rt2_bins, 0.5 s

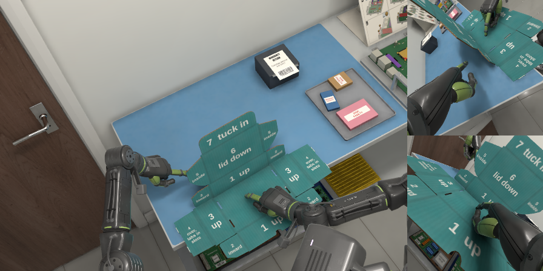R 425 44 834, 29 20 -94, 77 53 35, 0, tips 32 79 93, 26 113 120, 5 40 64, -10 37 59, -22 38 55. L 541 340 925, -4 18 -98, -26 95 19, 0, tips 31 -83 89, 27 -145 96, 5 -40 64, -10 -38 59, -21 -38 54. Base. Camera -195 181 2231, 56 -1 -83, -20 -97 -13

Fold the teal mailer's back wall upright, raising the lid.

0 128 128 128 128 128 128 255 129 126 130 131 126 129 128 128 128 128 128 128 128 128 128 128 129 127 128 128 128 255 128 128 128 128 128 128 128 128 128 128 128 128 128 128 128 128 128 128
